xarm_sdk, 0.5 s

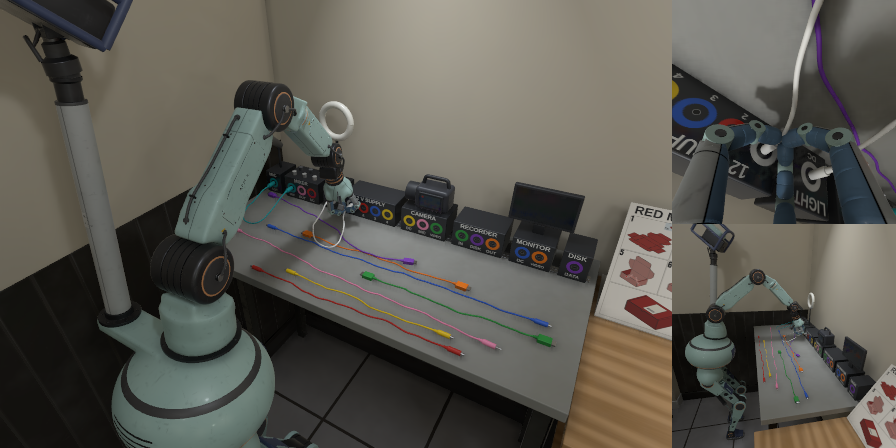R 617 40 38, 35 -1 -94, -10 99 -5, 1, tips 0 -11 133, 4 4 133, -7 6 132. Base. Camera -436 -607 786, 70 46 -54, 52 -85 -4
arm.set_servo_cartesian([616.8, 40.3, 37.7, -177.2, 20.1, -173.5])
arm.set_gripper_position(5)
arm.move_thumb(0.0, -11.3, 132.8)
arm.move_index(3.9, 3.6, 133.1)
arm.move_middle(-6.5, 5.6, 132.1)
base.move(0.0, 0.0, 0.0)

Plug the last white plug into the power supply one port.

arm.set_servo_cartesian([614.9, 41.1, 37.7, -177.1, 20.1, -173.4])
arm.set_gripper_position(38)
arm.move_thumb(0.0, -17.3, 131.8)
arm.move_index(13.9, 8.5, 132.1)
arm.move_middle(-14.3, 8.4, 132.1)
base.move(0.1, 0.0, 0.0)
